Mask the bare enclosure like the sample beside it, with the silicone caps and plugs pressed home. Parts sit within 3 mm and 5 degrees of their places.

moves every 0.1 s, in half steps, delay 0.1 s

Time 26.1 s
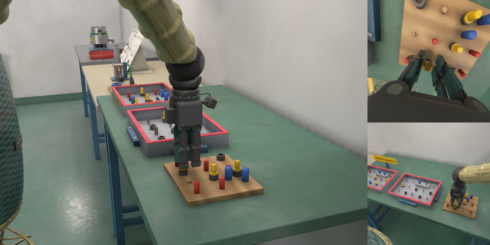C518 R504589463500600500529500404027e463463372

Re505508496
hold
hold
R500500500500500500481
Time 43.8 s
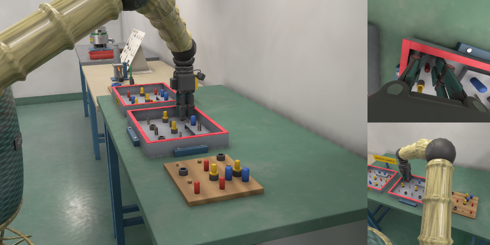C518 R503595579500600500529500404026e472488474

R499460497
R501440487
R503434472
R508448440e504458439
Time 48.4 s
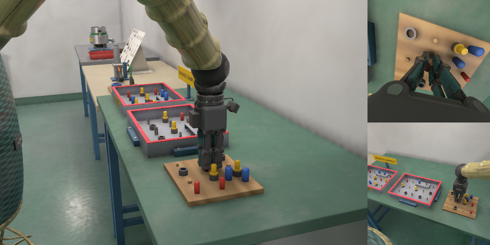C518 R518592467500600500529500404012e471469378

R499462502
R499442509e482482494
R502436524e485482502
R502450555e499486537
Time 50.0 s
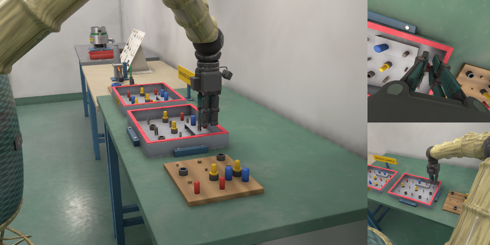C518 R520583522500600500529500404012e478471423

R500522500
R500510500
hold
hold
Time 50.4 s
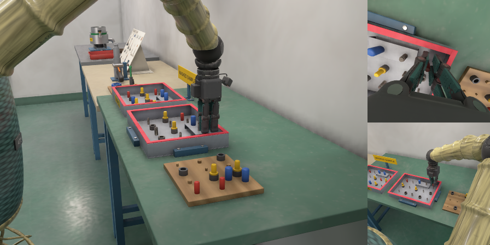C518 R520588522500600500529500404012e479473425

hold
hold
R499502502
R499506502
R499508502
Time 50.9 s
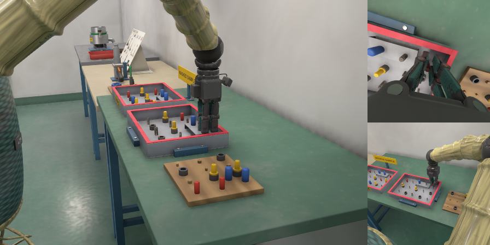C518 R520588522500600500529500404012e479473425

R500510500
R498510499
R498512499
R500508500
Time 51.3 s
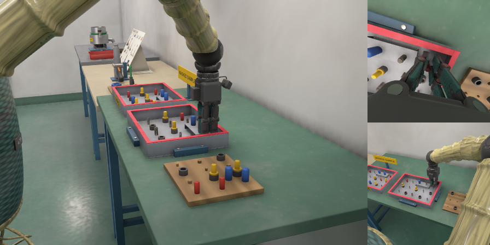C518 R520590522500600500529500404012e480473425

hold
hold
R500514500500500500494
R500528500500500500494
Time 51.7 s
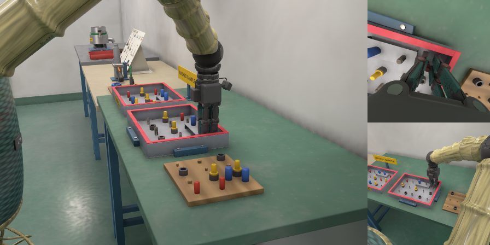C518 R520591522500600500529500404012e480474425

R500534500500500500494e511518504
R500530500
R500526500
hold
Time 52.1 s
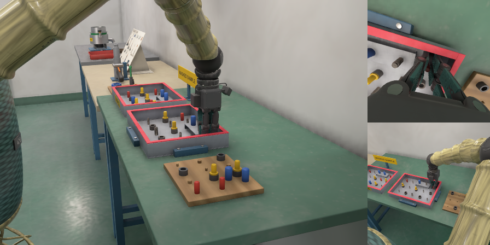C518 R520595522500600500529500404012e481476426

hold
hold
R500508500
R500498500
R500494500
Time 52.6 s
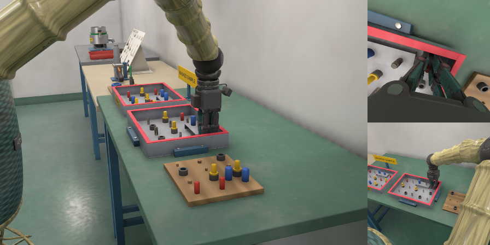C518 R520595522500600500529500404011e481476426

hold
hold
R499494502500500500515
hold
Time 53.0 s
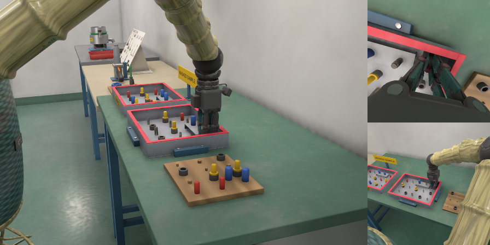C518 R520595522500600500529500404011e481476426

hold
hold
hold
hold
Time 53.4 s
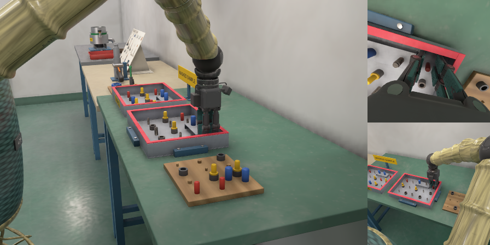C518 R520594522500600500529500404026e481475426

R500500500
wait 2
R500482500
R499462497e492486486
R497442489e488478474
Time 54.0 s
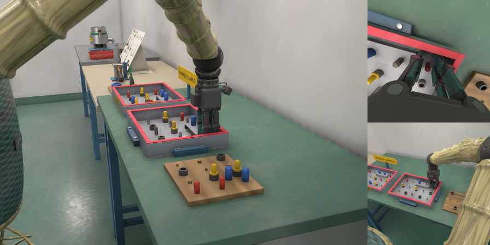C518 R520594522500600500529500404026e480475426

R497436475e482470464
R495448446e478468443
R491470418e481472423
R488486402e481478414
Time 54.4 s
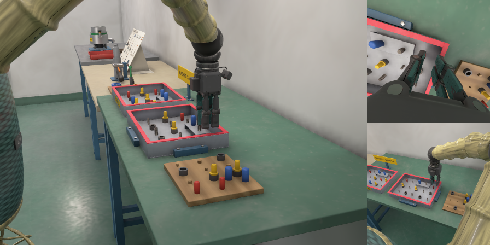C518 R519582518500600500529500404026e477468417

R489496398e481484412
R489500398e480488413
R490500401e477490414
R490500401e476492416
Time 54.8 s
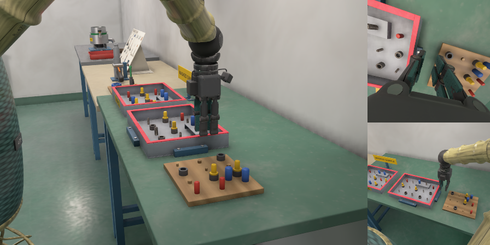C518 R517579494500600501529501404026e472464397

R490500401e472496414
R491498399e470498414
R491498399e467500415
R490500401e464504416
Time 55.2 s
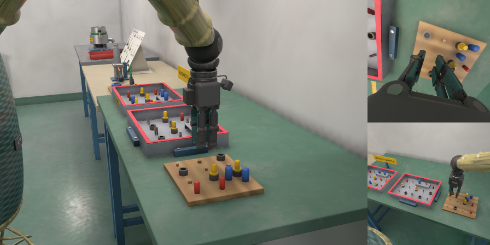C518 R514579471500600501529501404026e466463378

R489502405e465508418
R490502415e467508427
R493504426e470508440
R494508440e477510453
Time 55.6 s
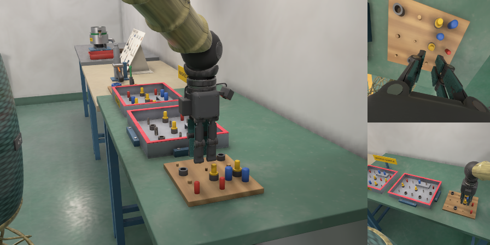C518 R512579450500600501529501404026e458465359

R494510455e484510465
R498514473e494508483
R500516488e502504497
R499510497e504502500
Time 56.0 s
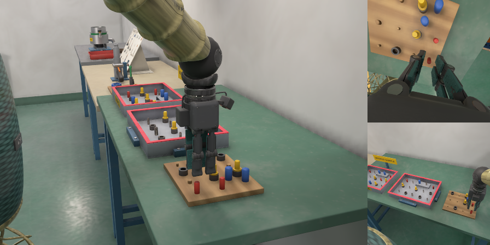C518 R511582440500600501529501404026e454467351

Re502500501
hold
hold
hold
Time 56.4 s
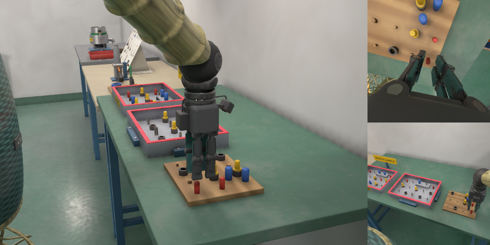C518 R511583439500600500529500404026e454467351

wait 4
R502516501
R502532501
R502540501
R500536500e518512506
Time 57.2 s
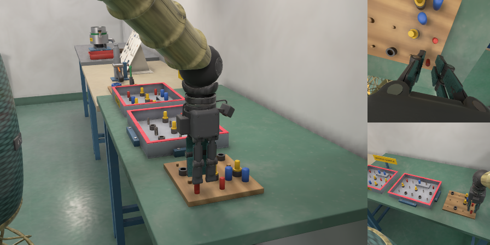C518 R511587439500600500529500404026e456468352

R499520502e511510502
R500506500e503504499
Re498500499
hold
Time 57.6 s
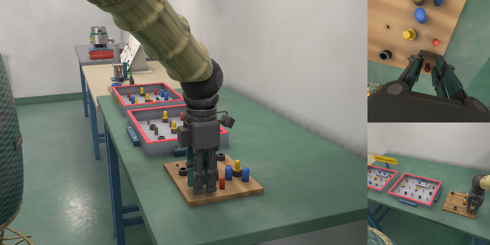C518 R511592439500600500529500404026e458470353

R499500502500500500484
hold
hold
hold
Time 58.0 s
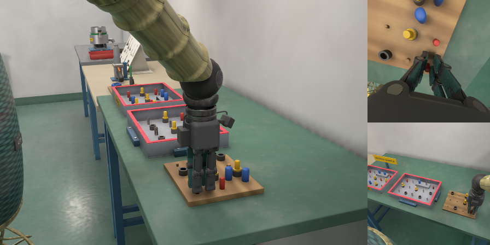C518 R511592439500600500529500404012e458470353

hold
hold
R500480500
R499460502
R497442512e479482497
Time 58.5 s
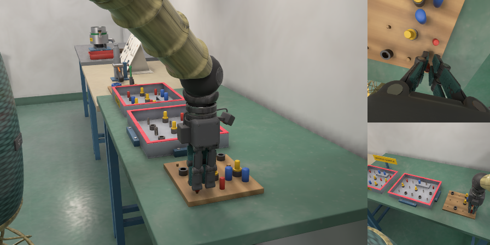C518 R511589439500600500529500404012e457469352

R497436528e484478507
R496450558e502474539
R492472588e522474569
R489490605e531480584
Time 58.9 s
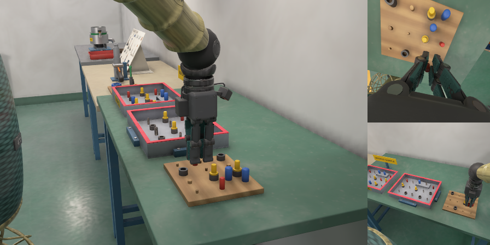C518 R510577449500600500529500404012e455464356

R488496605e532484587
R488500602e531488588
R487502604e528492589
R488500607e527494588
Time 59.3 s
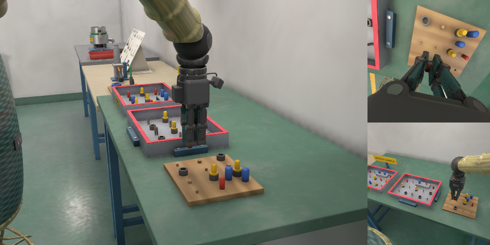C518 R508577471500600500529500404012e462460375

R489500605e524498589
R489500605e521500589
R489500605e519504588
R490500603e517504589
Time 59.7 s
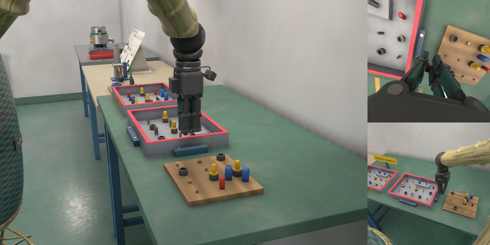C518 R506577492500600500529500404012e467459396

R490500603e513508587
R488504602e513512587
R490508599e510514585
R492514588e509516578
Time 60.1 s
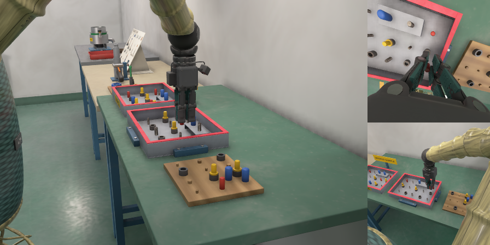C518 R503577518500600500529500404012e470461416

R492522572e509520566
R497532545e510520546
R497538521e511520528
R499534506
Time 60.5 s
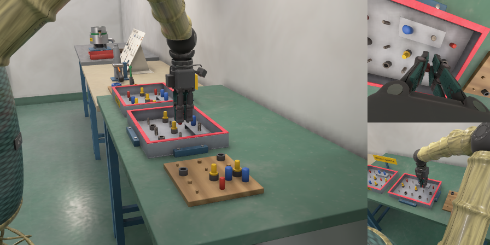C518 R502583531500600500529500404012e472465431

R500524500
R501512498
hold
hold
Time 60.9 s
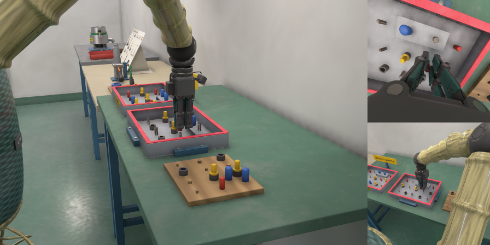C518 R502588532500600500529500404012e474467433

hold
R500502500
R500504500
R500508500
R500510500
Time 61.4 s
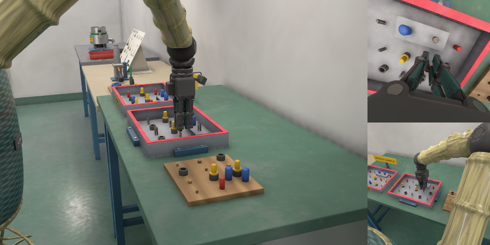C518 R502588532500600500529500404012e474467433

R500510500
R500510500
hold
R499502502
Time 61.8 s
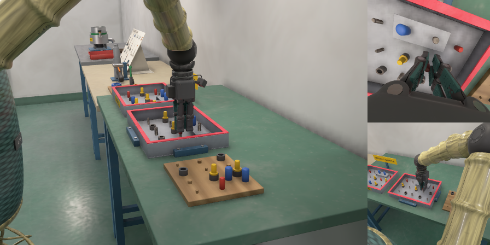C518 R502590532500600500529500404012e474468434

hold
hold
R500514500500500500494
R500528500500500500494
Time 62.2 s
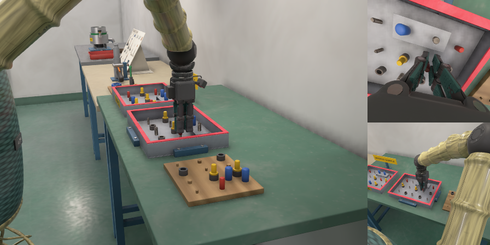C518 R502591532500600500529500404012e474468434

R500536500500500500494
R500532500e511516509
R499526502e510514506
hold
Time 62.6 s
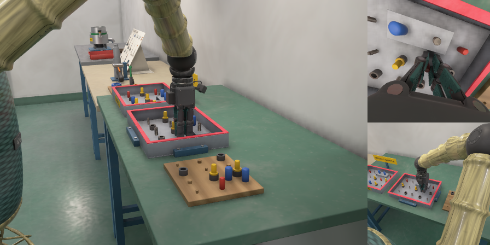C518 R502595531500600500529500404012e476470435

hold
hold
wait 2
R499508502
R499496502
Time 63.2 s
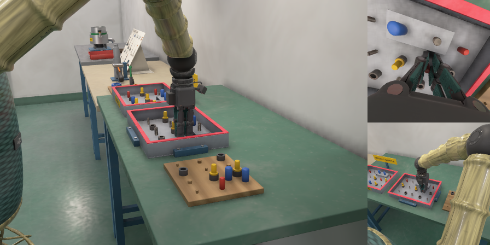C518 R502595531500600500529500404011e476471435

R499494502
hold
hold
R499494502500500500515
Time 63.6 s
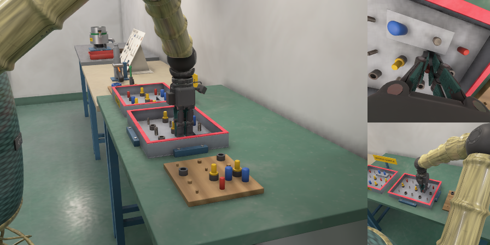C518 R502595531500600500529500404011e475470436

hold
hold
hold
hold
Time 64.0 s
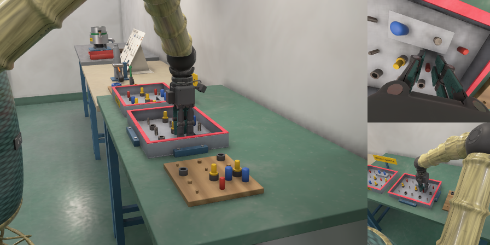C518 R501594532500600500529500404026e475470436

R500500500
hold
hold
R500480500
R499458497
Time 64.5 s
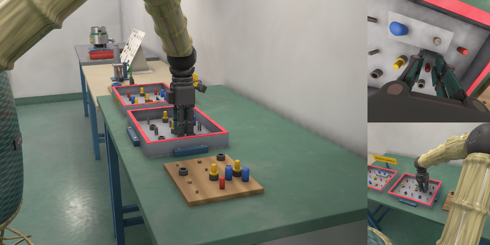C518 R502594532500600500529500404026e475470435

R504440486500502500500e487478467
R509434470e488476451
R518450439500502500500e490476431
R524472409500504500500e493482414
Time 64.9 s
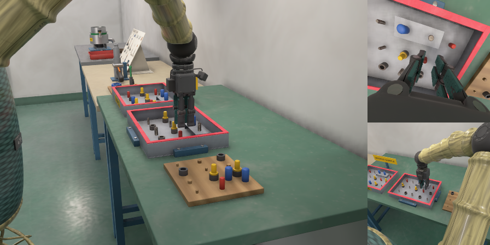C518 R502585530500600500528500404026e472465429

R528490395499504502500e496488409
R530498392499504502500e495492411
R529500394500504500500e492496412
R528500395498504499500e490500412
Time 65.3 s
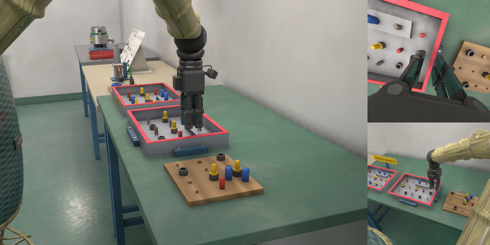C518 R508579507500600500525500403026e471462409

R530500395498504499500e488502416
R530500395499504502500e485502416
R529498394499506502500e483504415
R529500394e482508417
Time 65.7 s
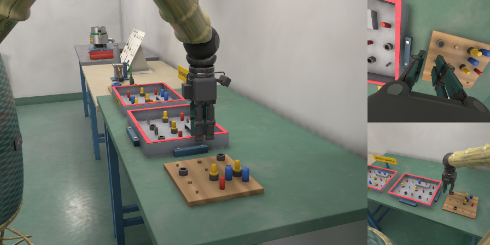C518 R515579483500600501523501403026e468462389

R529500396498504499500e480510420
R529500401498504499500e480512425
R525502412498504499500e481512435
R520504423498504499500e482510448
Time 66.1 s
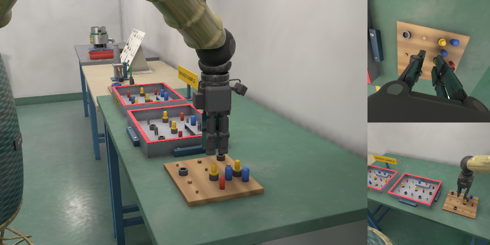C518 R521579460500600501519501402026e464464370

R516508438498504499500e487510460
R513510452498504499500e492510470
R509514470e499508486
R505516487499502502500
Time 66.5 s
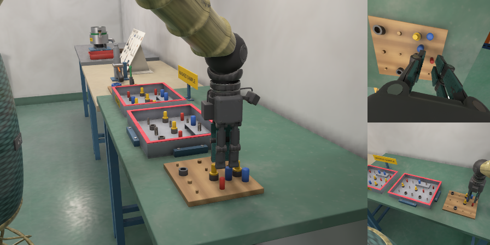C518 R525581445500600501516500401026e461467360

R501510498
hold
hold
R500516500
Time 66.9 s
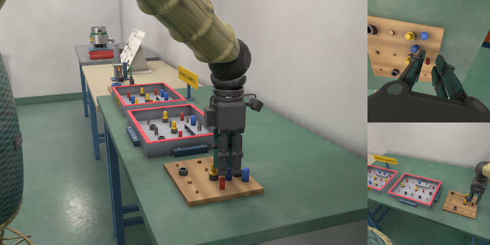C518 R525583443499600500515500401026e461468359

R502534501
R502540501
R499536502
R497520501
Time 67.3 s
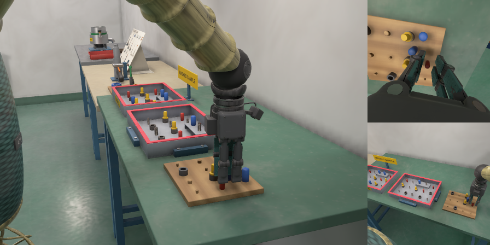C518 R526588443499600500515500401026e464470361

R499506502
Re499504495
hold
hold
